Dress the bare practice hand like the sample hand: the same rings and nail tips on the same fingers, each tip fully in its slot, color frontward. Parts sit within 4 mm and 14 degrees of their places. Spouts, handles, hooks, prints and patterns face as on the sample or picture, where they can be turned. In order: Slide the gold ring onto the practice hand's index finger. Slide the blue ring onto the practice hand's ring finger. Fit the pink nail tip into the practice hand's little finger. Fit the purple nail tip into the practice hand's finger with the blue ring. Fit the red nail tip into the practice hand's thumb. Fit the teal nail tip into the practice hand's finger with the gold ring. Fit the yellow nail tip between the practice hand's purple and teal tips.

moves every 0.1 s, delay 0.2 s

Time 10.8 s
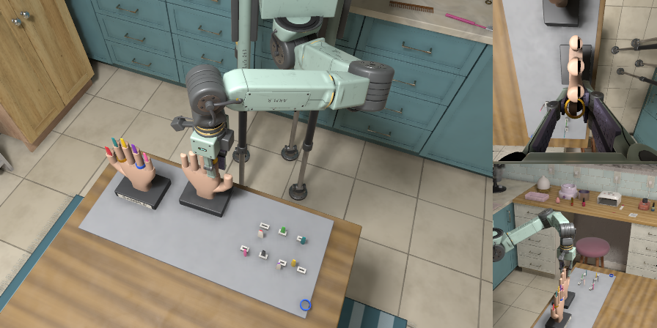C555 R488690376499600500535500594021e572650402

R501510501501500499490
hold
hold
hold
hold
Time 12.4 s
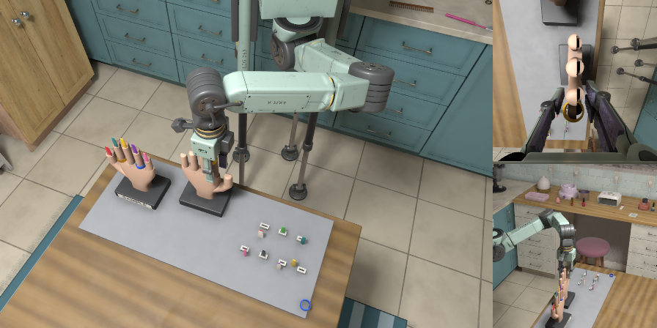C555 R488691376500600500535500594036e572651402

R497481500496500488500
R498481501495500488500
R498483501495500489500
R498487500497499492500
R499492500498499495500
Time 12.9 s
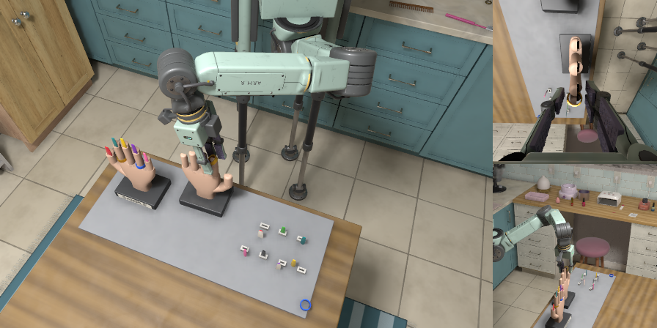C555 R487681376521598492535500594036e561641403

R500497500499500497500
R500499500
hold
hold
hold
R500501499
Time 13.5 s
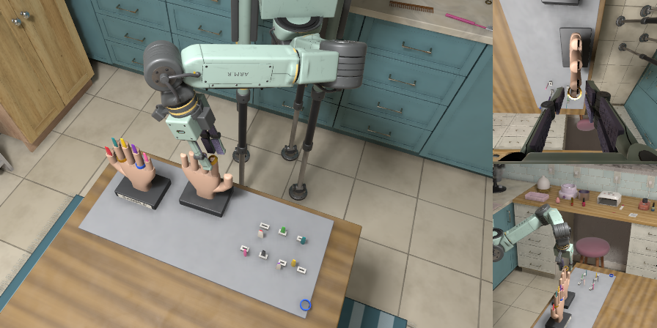C555 R487678376528596490535500594036e555637405

hold
R500501500
hold
hold
R500500500500500500478
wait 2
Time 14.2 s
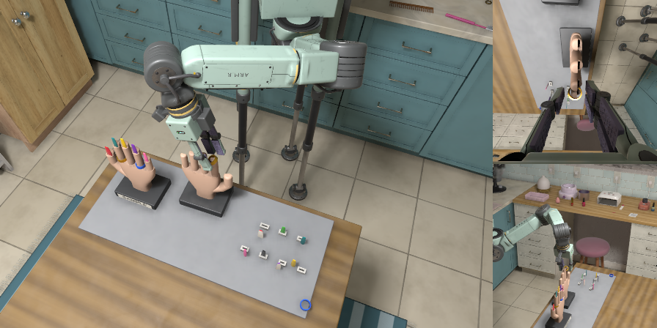C555 R487679376528596490535500594036e555637404

hold
hold
hold
hold
hold
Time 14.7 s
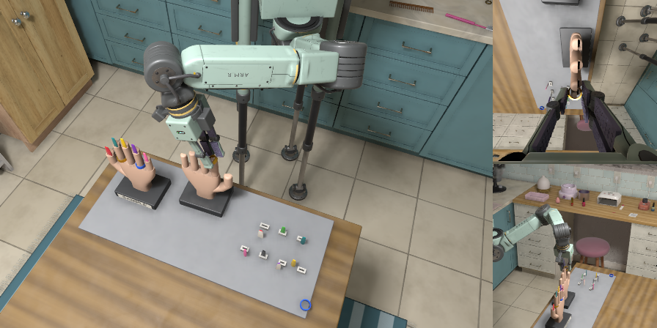C555 R487679376528596490535500594024e555637404

R500500500500500501500
R501497500501500505500
R502495500503500509500
R503493499505500513500
R503493499506500516500
R503493499507500518500
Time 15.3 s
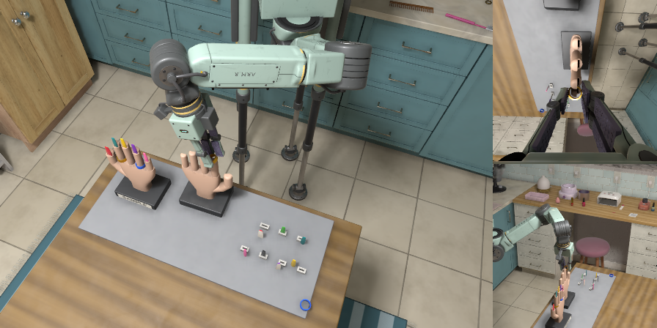C555 R487678376521598492535500594023e559638405

R503494500507501518500
R503496500506501517500
R503497500506500517500
R502498500506500515500
R502498499505500512500
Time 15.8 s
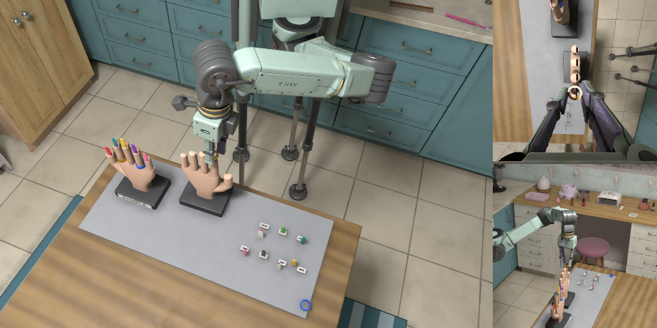C555 R489674376489599504535500594023e573647404

hold
hold
R500500500500500500500
hold
R500501500499500500500
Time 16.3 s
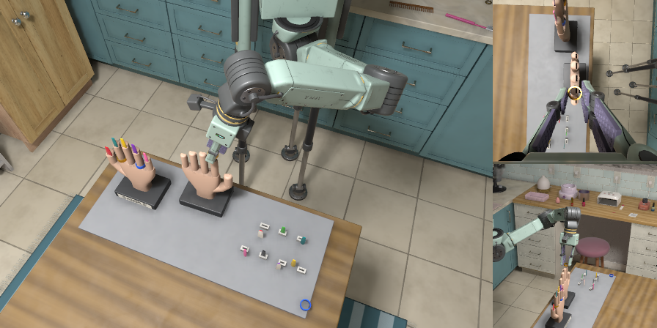C555 R490673376472595511535500594023e580654403

R500503501495500501500
R500504501492500503500
R501506501
R501509500498500501500
R500510500
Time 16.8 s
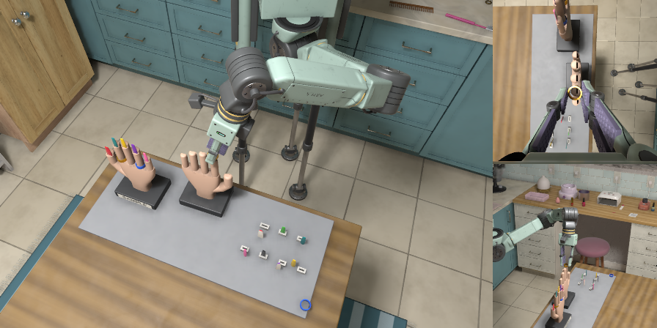C555 R490674376470595504535507593023e583655405

R500510500
R500508500
R500507499
R500504500
hold
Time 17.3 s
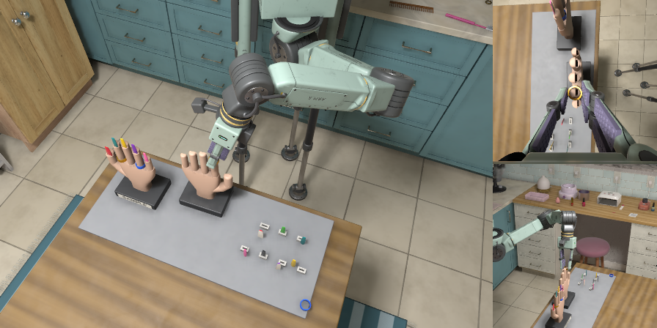C555 R490679376469595503535509593023e585658405

R500500500
hold
R500501500
R500507500501500500500
R500514500502500499500
R500519499503500499500
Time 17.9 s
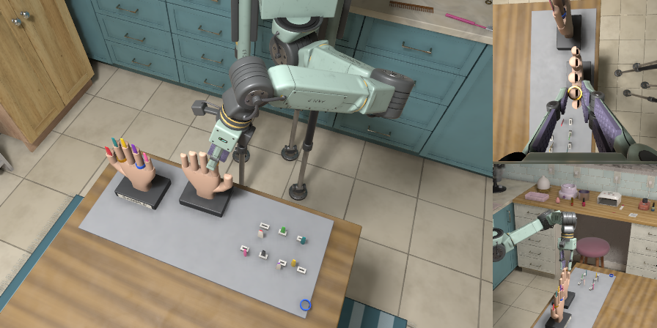C555 R490681376469595503535509593023e585659405

R500520500503500499500
R500518500
R500514500501500500500
R500509500
R500506500
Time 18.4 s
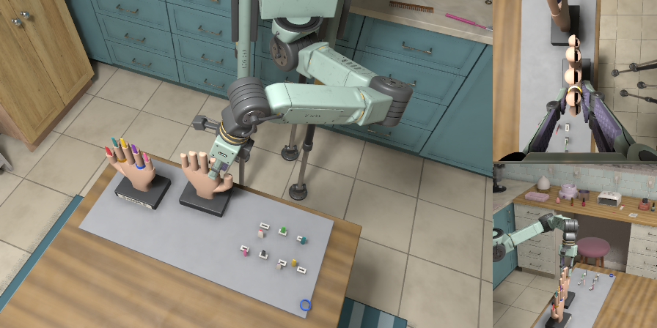C555 R490690376470595507535504594023e586663403

R500503500
hold
hold
R500501500500500499513
hold
hold
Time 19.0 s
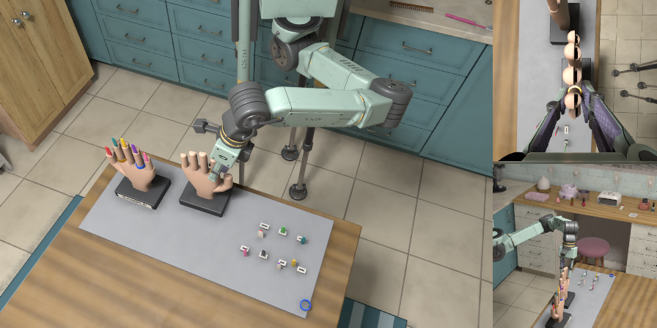C555 R490692376470595507535504594023e586665403

R500500500
hold
hold
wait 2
R501485500
R504471498500499500500
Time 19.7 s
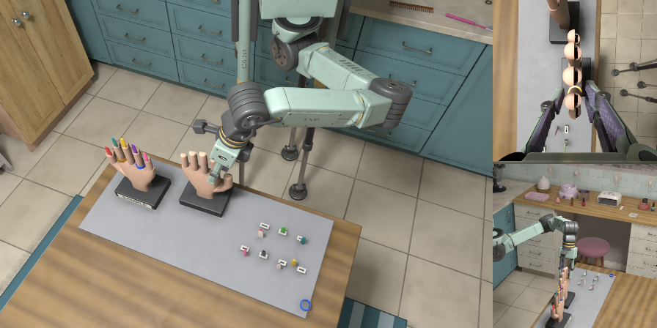C555 R490693376471595507535504594036e586665403

R519471493499496498500
R534481485496492496500
R539497474489485494500
R537511465483480492500
R533520460480479493500e520496517
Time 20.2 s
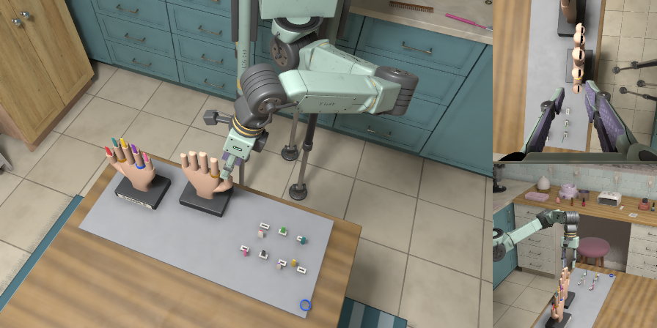C555 R497682372473596503529505595037e588658407

R530522458480480495500
R528524456483480498500
R526524457488480501500
R525525457495481503500
R524525458502482505500
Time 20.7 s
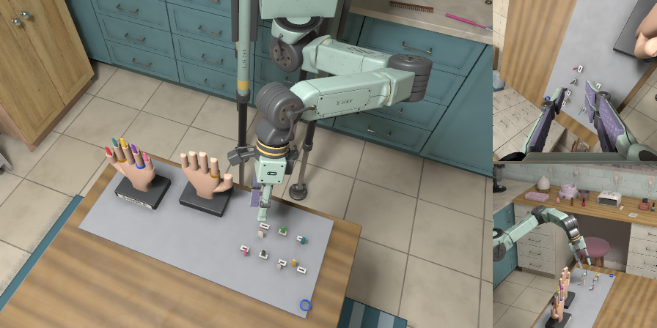C555 R517693348490592462491537592036e598656415

R524526458509483505500
R523525459515483505500
R521523462518484504500
R519522466519485502500
R517519471516486500500
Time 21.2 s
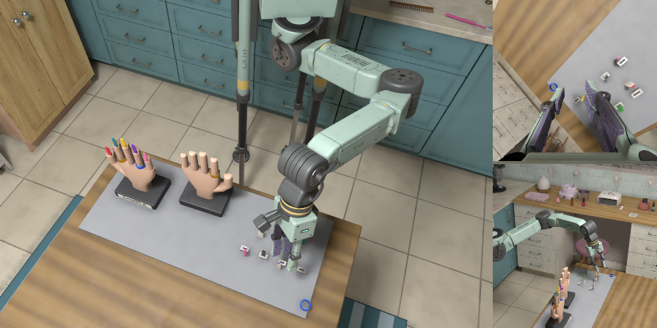C555 R528704328494595470461526589037e594663409

R514516474513488499500
R511513479509491498500
R509511482506493498500
R507508486503495498500
R505506490501496498500
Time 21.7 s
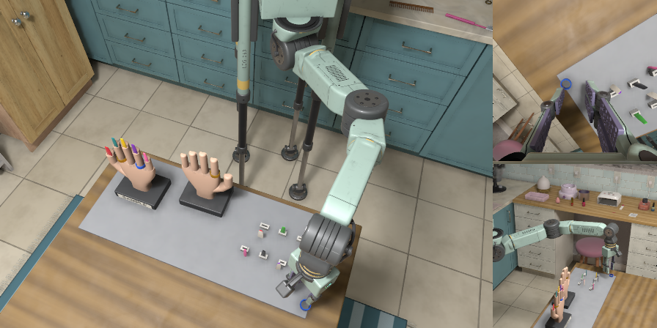C555 R538715312498600498440500580037e574668396

R503503495500498499500
R500501498
hold
hold
R500507500
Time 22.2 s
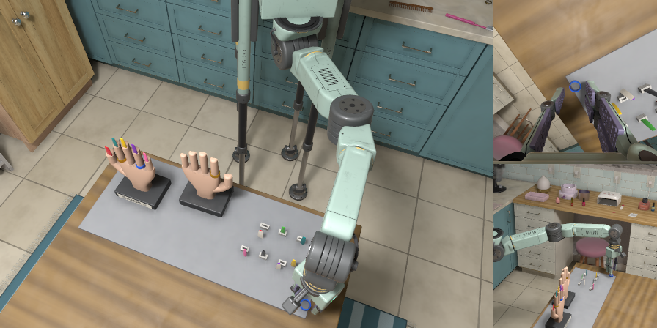C555 R540717308499600500436499577037e565669393

R500514500
R500515500
R499512500
R499509500
R500506500
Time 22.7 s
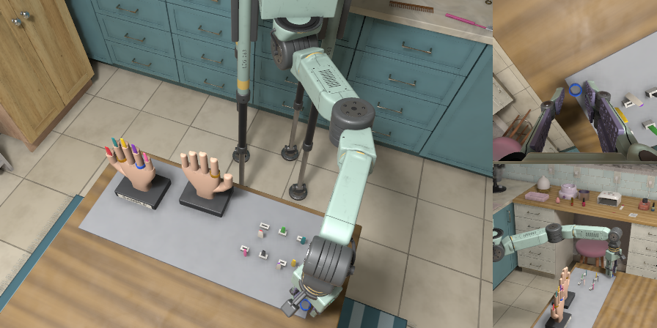C555 R540722308500600500436500577037e567672393

R500504500
hold
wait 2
R500500500500500500478
hold
hold
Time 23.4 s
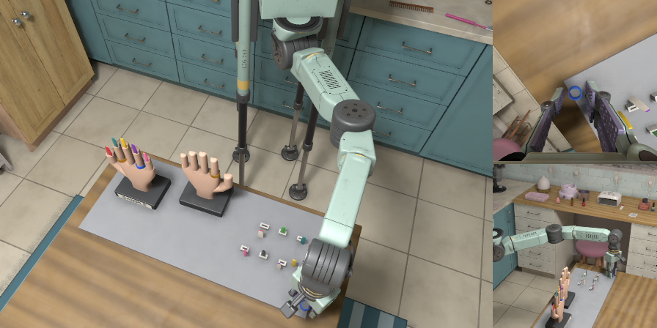C555 R540724308500600500436500577037e567673393

hold
hold
hold
hold
hold
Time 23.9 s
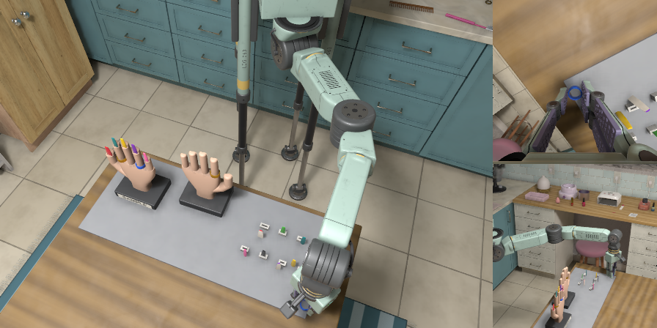C555 R540724308500600500436500577023e567673393

R499492501499501500500
R497479503499502500500
R492468509497505500500
R483464518493509499500
R477465526488512499500
